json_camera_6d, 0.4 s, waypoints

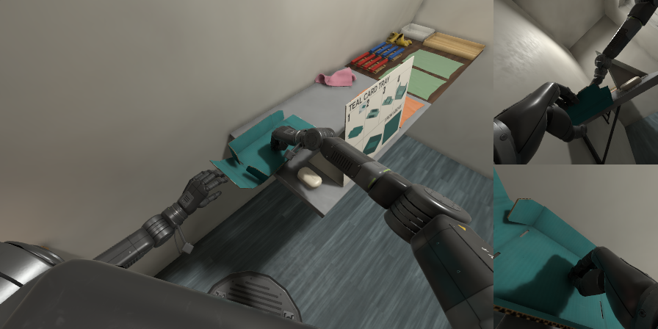R 114 -65 794, -15 42 89, -61 -75 25, 0, tips 13 48 120, 23 51 126, 3 51 125, -13 51 122, -27 53 110. L -86 73 660, 63 -21 75, -33 80 51, 48, tips 15 -16 125, 21 -77 126, 4 -81 125, -12 -78 122, -28 -80 109. Base. Head 14 52. Camera 1412, 0 -60 -80
{"right": {"position": [0.114, -0.065, 0.794], "rotation": [-0.778, 0.509, -0.369, -0.611, -0.750, 0.253], "gripper": 0.000, "thumb": [0.013, 0.048, 0.120], "index": [0.023, 0.051, 0.126], "middle": [0.003, 0.051, 0.125], "ring": [-0.013, 0.051, 0.122], "little": [-0.027, 0.053, 0.110]}, "left": {"position": [-0.086, 0.073, 0.660], "rotation": [0.702, 0.568, -0.429, -0.335, 0.795, 0.505], "gripper": 0.048, "thumb": [0.015, -0.016, 0.125], "index": [0.021, -0.077, 0.126], "middle": [0.004, -0.081, 0.125], "ring": [-0.012, -0.078, 0.122], "little": [-0.028, -0.080, 0.109]}, "base": [0.000, 0.000, 0.000], "head": [0.245, 0.909]}

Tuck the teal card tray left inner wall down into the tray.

{"right": {"position": [0.114, -0.060, 0.797], "rotation": [-0.777, 0.506, -0.375, -0.612, -0.746, 0.261], "gripper": 0.000, "thumb": [0.012, 0.045, 0.121], "index": [0.022, 0.050, 0.126], "middle": [0.004, 0.050, 0.125], "ring": [-0.013, 0.051, 0.122], "little": [-0.027, 0.054, 0.110]}, "left": {"position": [-0.065, 0.045, 0.657], "rotation": [0.702, 0.567, -0.431, -0.228, 0.752, 0.619], "gripper": 0.049, "thumb": [0.015, -0.015, 0.125], "index": [0.021, -0.077, 0.126], "middle": [0.004, -0.080, 0.126], "ring": [-0.012, -0.078, 0.122], "little": [-0.028, -0.079, 0.109]}, "base": [0.000, 0.000, 0.000], "head": [0.246, 0.909]}
